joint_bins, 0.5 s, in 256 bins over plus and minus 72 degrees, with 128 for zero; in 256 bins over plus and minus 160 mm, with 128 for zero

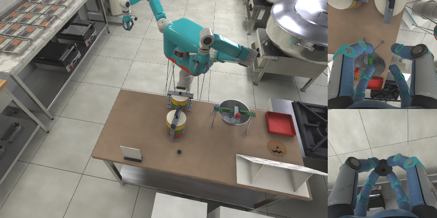R joints 65 131 -56 120 121 -90 30, 243 -517 282, 0 0 -100, 94 -33 0, 21, tips 0 -16 123, 19 0 123, 0 18 123, -16 0 123. L joints 134 89 -92 100 -51 115 -46, 329 364 448, 0 0 -100, 1 -100 0, 42, tips 0 28 123, 28 0 123, 0 -28 123, -28 0 123. Torso joints 505. Base. Camera 1050 840 1201, -39 -43 -81, -74 67 0

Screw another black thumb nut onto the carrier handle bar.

128 128 128 128 128 128 129 13 128 128 128 128 128 128 128 128 128 128 128 128 128 128 128 128 128 128 128 85 128 128 128 128 128 128 128 128 128 128 128 128 128 136 132 105
